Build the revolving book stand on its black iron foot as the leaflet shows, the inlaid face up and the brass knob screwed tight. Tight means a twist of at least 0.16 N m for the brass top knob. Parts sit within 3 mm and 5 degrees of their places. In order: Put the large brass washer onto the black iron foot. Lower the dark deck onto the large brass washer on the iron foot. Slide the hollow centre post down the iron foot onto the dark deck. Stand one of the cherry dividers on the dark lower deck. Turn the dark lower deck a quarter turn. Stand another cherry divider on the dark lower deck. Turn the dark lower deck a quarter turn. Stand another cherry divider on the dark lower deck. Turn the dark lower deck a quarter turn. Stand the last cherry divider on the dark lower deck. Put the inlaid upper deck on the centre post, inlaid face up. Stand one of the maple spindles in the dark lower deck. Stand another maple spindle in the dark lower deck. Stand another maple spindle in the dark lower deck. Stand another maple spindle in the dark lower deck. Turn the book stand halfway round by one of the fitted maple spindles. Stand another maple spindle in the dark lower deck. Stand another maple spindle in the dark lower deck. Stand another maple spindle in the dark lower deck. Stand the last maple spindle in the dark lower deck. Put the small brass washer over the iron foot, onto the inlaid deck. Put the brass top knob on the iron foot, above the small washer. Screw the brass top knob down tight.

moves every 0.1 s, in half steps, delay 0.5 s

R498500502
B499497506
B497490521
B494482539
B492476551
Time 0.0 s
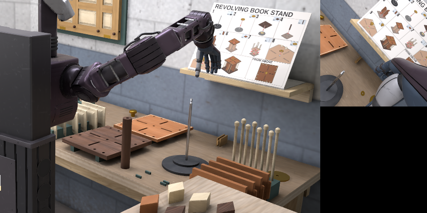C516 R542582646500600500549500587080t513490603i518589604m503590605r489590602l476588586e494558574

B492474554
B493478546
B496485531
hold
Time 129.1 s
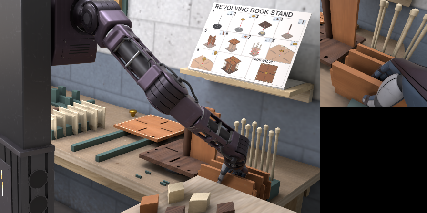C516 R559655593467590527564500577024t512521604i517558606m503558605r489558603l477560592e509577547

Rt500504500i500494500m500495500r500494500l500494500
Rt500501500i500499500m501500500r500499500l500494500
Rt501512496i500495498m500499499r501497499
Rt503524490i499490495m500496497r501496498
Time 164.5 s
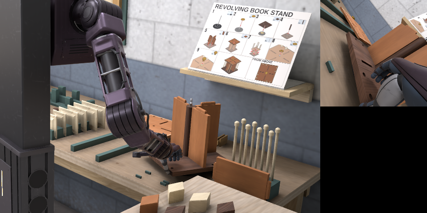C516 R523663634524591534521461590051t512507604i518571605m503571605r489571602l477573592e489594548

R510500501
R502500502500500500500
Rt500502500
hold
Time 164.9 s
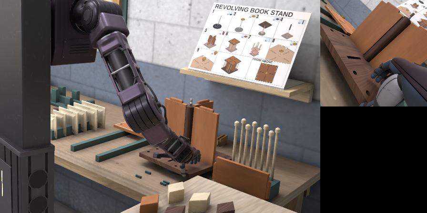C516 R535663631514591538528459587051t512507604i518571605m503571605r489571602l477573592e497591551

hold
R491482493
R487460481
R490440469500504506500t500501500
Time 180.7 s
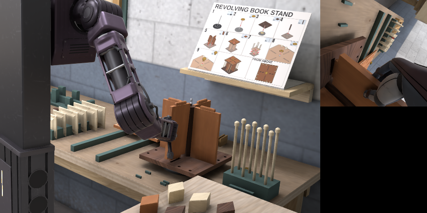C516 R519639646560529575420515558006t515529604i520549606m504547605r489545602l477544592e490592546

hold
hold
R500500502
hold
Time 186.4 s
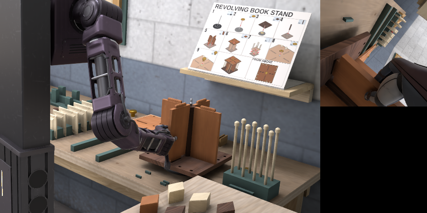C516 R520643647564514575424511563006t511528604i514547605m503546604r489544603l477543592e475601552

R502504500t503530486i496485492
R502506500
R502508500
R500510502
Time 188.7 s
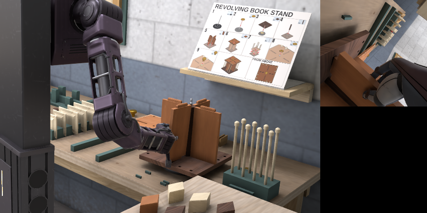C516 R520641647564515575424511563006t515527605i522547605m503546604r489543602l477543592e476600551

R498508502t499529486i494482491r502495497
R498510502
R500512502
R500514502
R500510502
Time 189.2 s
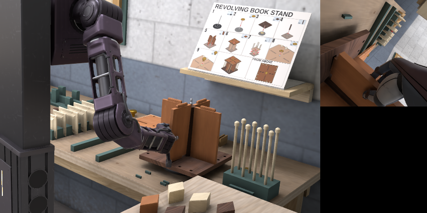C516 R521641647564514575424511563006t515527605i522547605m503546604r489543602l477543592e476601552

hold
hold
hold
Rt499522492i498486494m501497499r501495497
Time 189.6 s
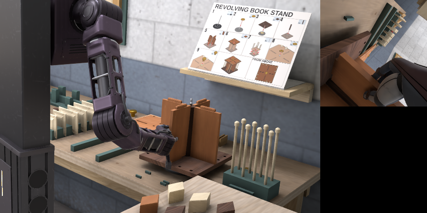C516 R520644647564514575423511563006t514528605i519547605m503546604r490544602l477543592e475602553

Rt500508498i499495499m500499500r500498499
Rt500499500i500501500m500501500r500501500l500501500
R500500504t500497500i500503500m499503500r500504500l500504500
Rt500496500i501505500m500505500r500506500l500505500
Rt499493499i500510500m500510500r500510500l500514500
Rt499495500i499508500
Rt499498500i499505500m500506501r500508500l500509500
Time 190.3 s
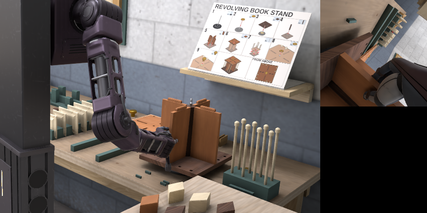C516 R520644647564514575423511563008t513526605i519547605m503546605r490544602l477543592e475602554

Rt500501500i499501500l500504500
hold
hold
hold
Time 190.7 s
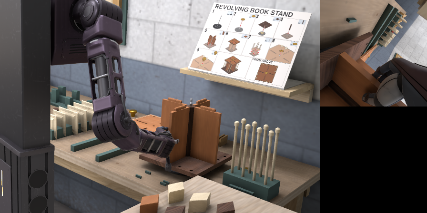C516 R520644647564514575424511563021t513521605i519555605m503554605r490552602l477553592e475602554

R487496483494500502500
R471490464490500507500
R458486445485500511500
R452486441483500513500
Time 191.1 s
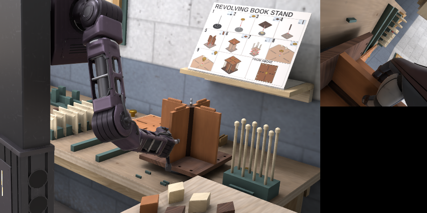C516 R520644647564514575424511563024t513521604i518558605m503558606r490558602l477559592e475602554

R456488445481500513500
R465492456483500513500
R480496475489500509500
hold
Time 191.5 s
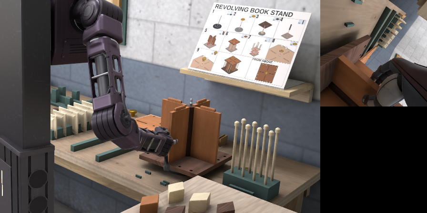C516 R517643643564520574423512563024t513521604i518558605m503558606r490558602l477559592e475597546

R498500500
hold
hold
B500503500
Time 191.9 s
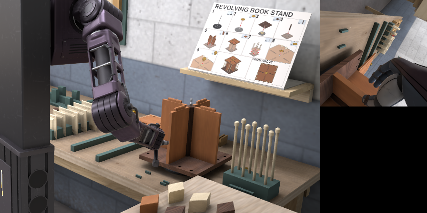C516 R509642632562534571422512562024t513521604i518558605m503558606r490558602l477559592e478587536

B499511500
B497523500
B496535500
B495546500
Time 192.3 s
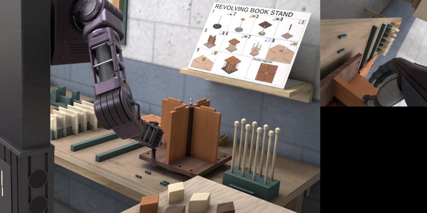C516 R509642631561535571422512562024t513521604i518558605m503558606r490558602l477559592e478586536

B494554500
B493560500
B493563501
B493565501
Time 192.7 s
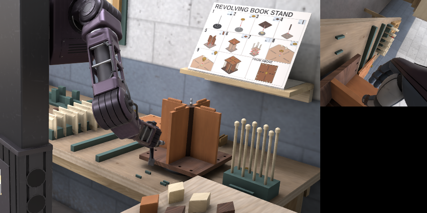C516 R505642636561535571422512562024t513521604i518558605m503558606r490558602l477559592e471586542

B494563500
B494560500
B494553500
B495545500
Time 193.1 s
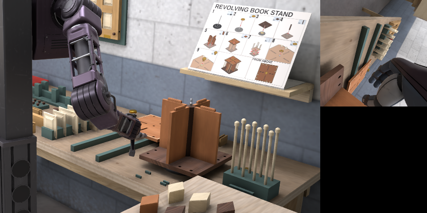C516 R487642653561535571422512561024t513521604i518558605m503558606r490558602l477559592e453586560

B496535500
B497523500
B499510500
hold
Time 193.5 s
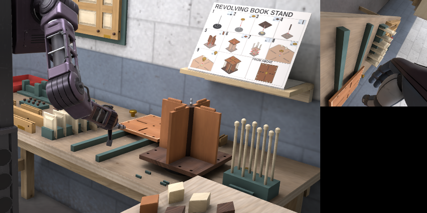C516 R467642672561535571422512561024t513521604i518558605m503558606r490558602l477559592e434587578

hold
hold
hold
hold
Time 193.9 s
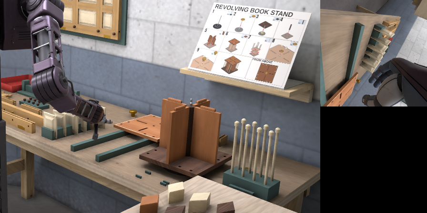C516 R457642681561535571422513561024t513521604i518558605m503558606r490558602l477559592e426587585

hold
hold
R507502514491496491500
R512504525483492483500t500498500i500502500m501502500r500502500l500502500
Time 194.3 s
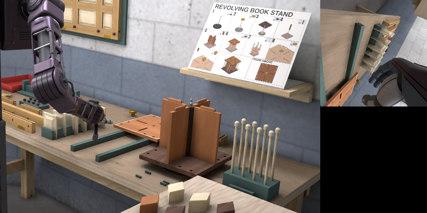C516 R458642680561535571422512561024t513521604i518558605m503558606r490558602l477559592e427587585

R518506531478488477500
R518508531480488477500l500502500
R518508531480488475500
R518508529478488475500e616456558
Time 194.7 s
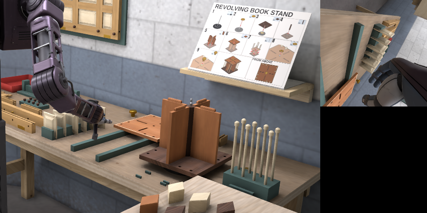C516 R458642681561535571422513561024t513521604i518558605m503558606r490558602l477559592e429586585

R522510525476488476500e594462560
R520512527476486476500e577472563
R520512531474484472500
R520512531474484472500
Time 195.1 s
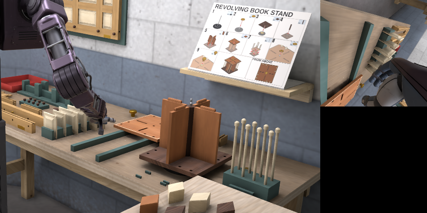C516 R461643687561535571421532553028t513519604i518559605m504559606r490560602l477561592e450580592

R520512533472484472500
R520512531472484472500
R520512533474482472500
R520512533474482472500
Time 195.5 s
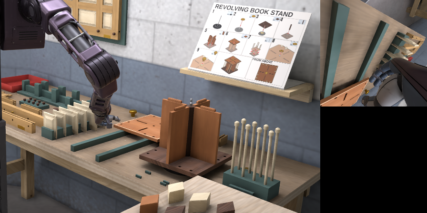C516 R466645692562534571425553540028t513519604i518559605m504560606r490560602l477561592e467574604

R520514533474484472500
R520514531474484472500
R520516533474484472500
R522520535472484472500
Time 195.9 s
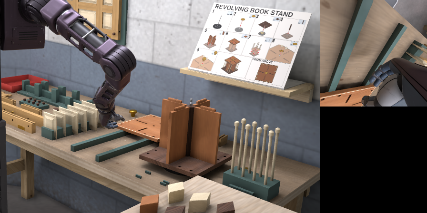C516 R470648697561535571434572521028t513519604i518559605m504560606r490560602l477561592e475571617

R525526536472484472500
R529534538474484470500
R531542540476486472500
R531548540481490479500
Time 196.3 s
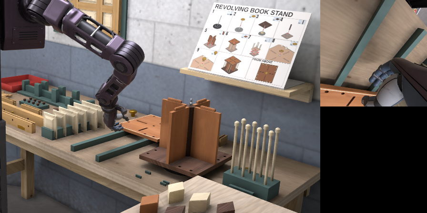C516 R474651704559536572448586500028t513519604i518559605m504560606r490560602l477561592e480570631

R533550540487494487500
R529548536493498492500
R522540531
R511522517
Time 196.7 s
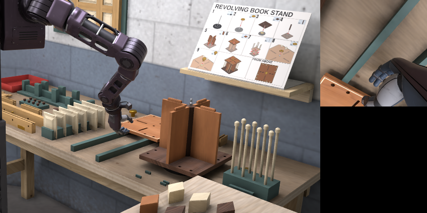C516 R480657711558537572468592479028t513519604i518559605m504560606r490560602l477561592e480571647

hold
hold
R498500500
Rm499501500
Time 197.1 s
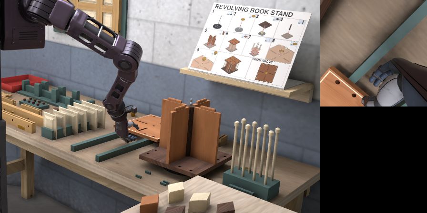C516 R486666718559537572477593471028t513519604i518559605m504560606r490560602l477561592e475576658

R505502508m499502500
R513502519e493506509
R520502531e491508515
R524502534
R524502532502500500500m500503500
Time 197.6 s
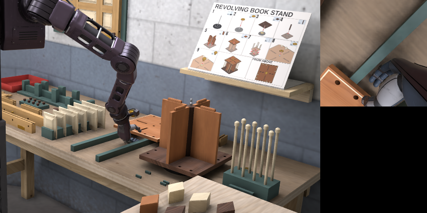C516 R488668720559538571476593471027t513519604i518559605m504558605r490560602l477561592e475577659

R522502531
R516502523
R509502513m501503500
Rm501504500
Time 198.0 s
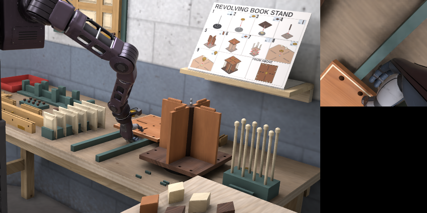C516 R491668724559538571476593471027t513519604i518559605m503558605r490560602l477561592e474577662

hold
Rt500505500i500495500m500496500r500496500l500495500
hold
Rt500505500i500495500r500496500l500495500
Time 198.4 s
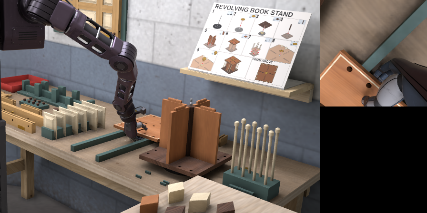C516 R494668728558538572475592471027t513519604i518559605m503559605r490560602l477561592e473577666

Rt500504500i500495500m500496500r500496500l500495500
Rt500504500i500495500m500496500r500496500l500499500
Rt500504500i500495500m500496500r500496500l500501500
Rt500504500i500495500m500496500r500496500l500501500
Rt500504500i500499500m500501500r500499500
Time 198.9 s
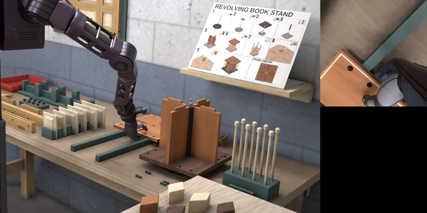C516 R494668728559538572476593471020t513523604i518555605m503555605r490556602l477558592e472577666

Rt501510497i499494498m500498499r500498499l500499500
Rt502521491i499488495m500495497r500497499
Rt503529485i499482492m500491496r500495498l500498500
Rt503527486
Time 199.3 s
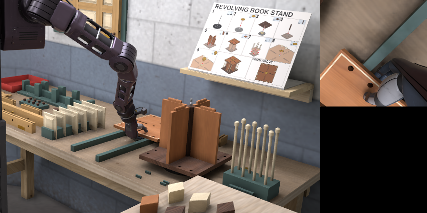C516 R494668728559537572476593471012t513527605i518551606m503552605r490553602l477557592e472577665

Ri499482492m501491496l500497500
hold
Rm501491497
hold
Rt502528486m500493497l500497499
hold
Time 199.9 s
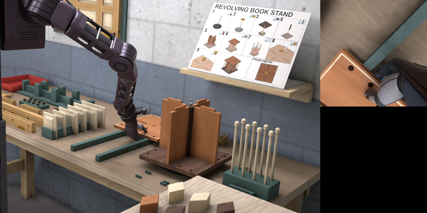C516 R495668728559537572476593472007t513530604i519550605m503551605r489552602l477556592e472578665

Ri492483492l501498499
R498498498
R496498496
Rt503527487r501496499l502499500
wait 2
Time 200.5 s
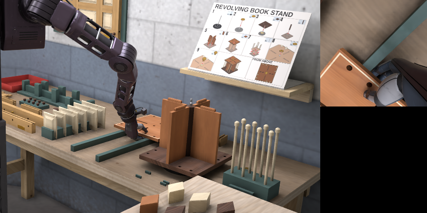C516 R494668728559537572476593472007t515529604i525548605m504549605r489551602l477554592e472578665

R490498505
R483498511
R479498515
R479498515t502521491i498486494m500494497l500499500
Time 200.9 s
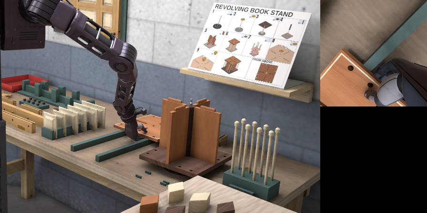C516 R494668728559537572477593472007t513530604i519549605m504550605r489552602l478556592e472578665

Rt501507498i499495499m500498499r500499500l500499500
Rt500499500i500501500m500501500r500501500l500501500
Rt500497500i501503500m500503500r500503500l500503500
R498498500t500495500i501505500m500505500r500504499l500504500
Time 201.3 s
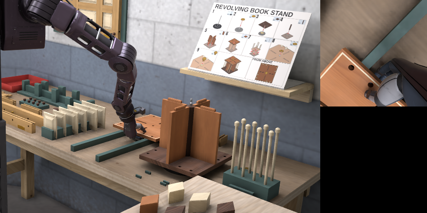C516 R492668729559537572477593472007t513530604i519549605m504550605r490552602l478556592e472578666

Rt500490500i500509499m500509499r500509499l500510500
Rm500506500r500506500l500506500
Rt499495501i499504500l499501500
Rm500504501
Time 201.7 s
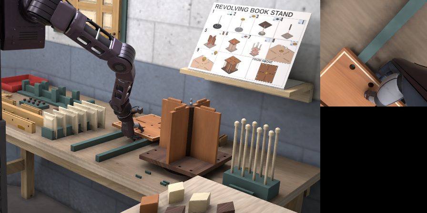C516 R491668731559537572476593472011t513528604i518552606m503552605r489553602l478557592e471578667

hold
Rm500505501
hold
hold
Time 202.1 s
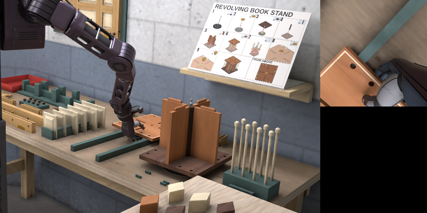C516 R491668731559537572476593472027t513519604i518560605m503557605r489561602l477563592e471578667

R510502493498506500500m500505500
R523502490498510498500
R530502494498510498500
R528504504500508498500
R521504507
Rt500506500i500494500m501497501r500495500
Rm501496500l500500499
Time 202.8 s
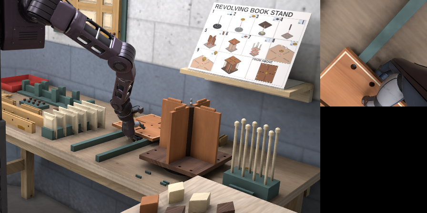C516 R493668730561538570475592472028t512519605i518560606m503560605r489561602l477562592e471577668

Rt500506500i500494500m500495500r500495500
Rt500506500i500494500m500494500r500495500l500501500
Rt500505500i500499500m500495500r500495500
Rt500505500m500494500r500495500
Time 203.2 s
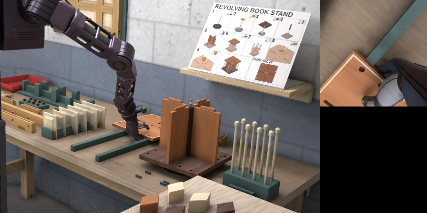C516 R496668730563539567473592472026t512520605i518559606m503560605r489560602l477563592e471577669

Rt500500499m500494499r500495500
Rt500503499i500497499m500499499r500499500
Rt501515495i499491497m500497498r500497499l500499500
Rt503526489i499486495m500494496r501495498
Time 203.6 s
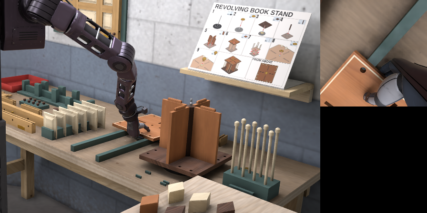C516 R497669730564538567474593472013t513527605i518553606m503552606r489553602l477563592e471578669

Rt504532484i499485494m500491496r501494498l500498500
Rt504530485
Rm501491496
Rr500493497l500498500
hold
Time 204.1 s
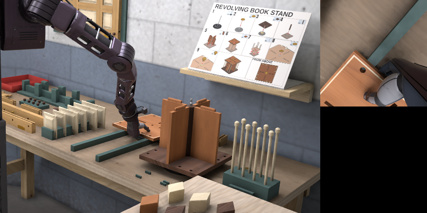C516 R497668730564538567475593472009t513529605i517551605m503551605r489551603l477563592e470578669

hold
R496494500508500495500l501498500
R496490498517500489500
R496486498523500484500
R498484498525500482500
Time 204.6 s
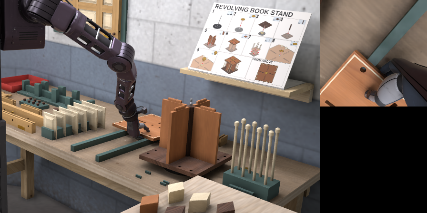C516 R497668730564537568475593473007t513530604i517550605m503550605r489551603l476560592e470578669

R498482500527500480500t504528486l500498500
R498480498529502480500
R498476498529502480500
R496474498529500480500
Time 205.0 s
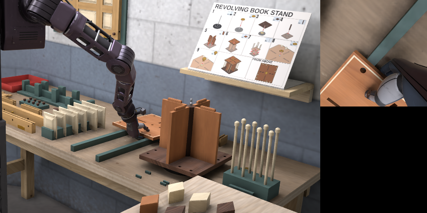C516 R497667730566527570481596481007t512531604i517550605m503550605r489551602l477559592e470581664

R496470500527500480500i500488496r501496498l500498500
R498466500527500480500
R498454500525500482500
R498444500521500485500t504530485i499489496r501496499l500498500
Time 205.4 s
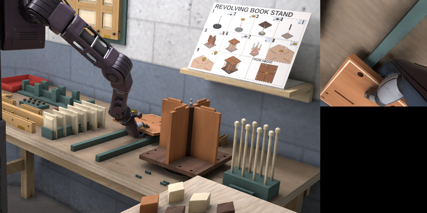C516 R497663730569506573493600498006t512530604i517549604m503550605r489550602l477557592e467587657

R498440500515500489500
R498446502510500493500
R498464502506500496500t506530485i499490496l500498500
hold
